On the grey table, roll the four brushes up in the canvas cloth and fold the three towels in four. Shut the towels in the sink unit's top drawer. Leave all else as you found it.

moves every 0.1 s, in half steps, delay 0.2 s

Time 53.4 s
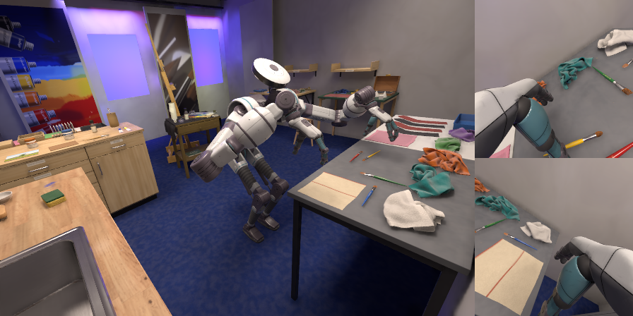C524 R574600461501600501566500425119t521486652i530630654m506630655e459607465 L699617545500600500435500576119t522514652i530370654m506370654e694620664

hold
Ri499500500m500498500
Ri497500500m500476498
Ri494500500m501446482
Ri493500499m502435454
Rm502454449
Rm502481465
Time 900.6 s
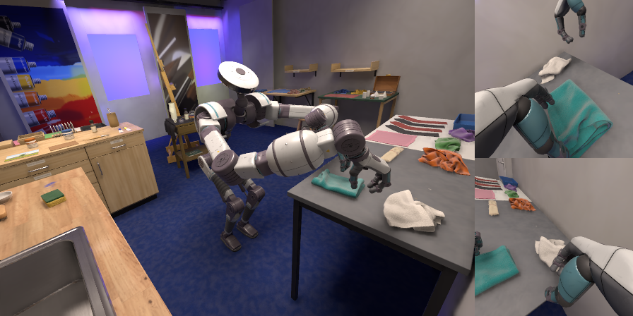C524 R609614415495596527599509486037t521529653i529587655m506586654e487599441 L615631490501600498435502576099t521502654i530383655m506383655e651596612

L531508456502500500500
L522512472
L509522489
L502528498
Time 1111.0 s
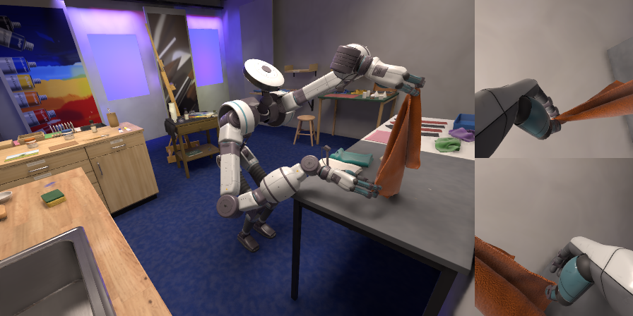C524 R631628433595530492492499400031t521532653i530583655m506583655e482669471 L653535439591540510489500599000t523453653i532436655m505443653e657525557

R510506499e491482481
R510506499e484466467
Re481460463
R496500500
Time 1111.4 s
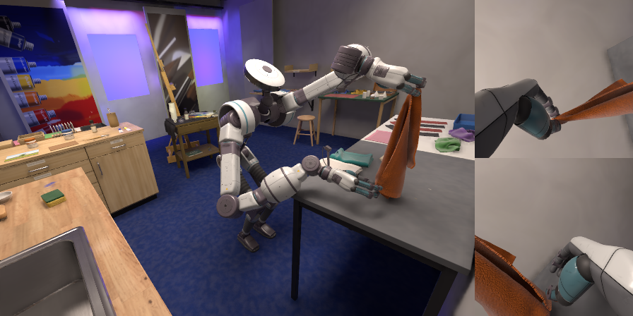C524 R632628433595530492492499400031t521532653i530583655m506583655e481668469 L655536438591541510489500599000t523453653i532436655m505443653e657525557

hold
hold
hold
hold
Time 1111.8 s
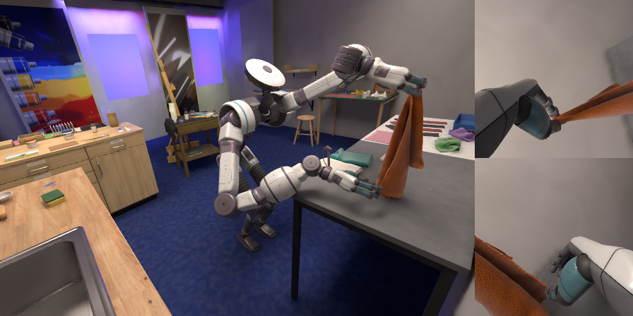C524 R631628433595530491491499400031t521532653i530583655m506583655e479663465 L654536438591541510489500599000t523453653i532436655m505443653e656525557

hold
hold
hold
hold
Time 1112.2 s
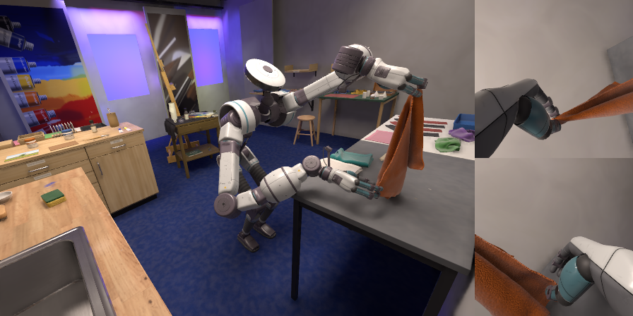C524 R632629432595531492491499400031t521532653i530583655m506583655e479663465 L655536438591541510489500599000t523453653i532436655m505443653e657525557

hold
hold
hold
hold
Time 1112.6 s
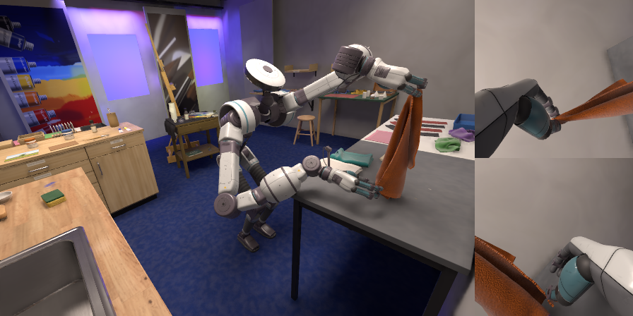C524 R632629432595531492491499400031t521532653i530583655m506583655e479663465 L655536438591541510489500599000t523453653i532436655m505443653e656525557

hold
hold
hold
hold
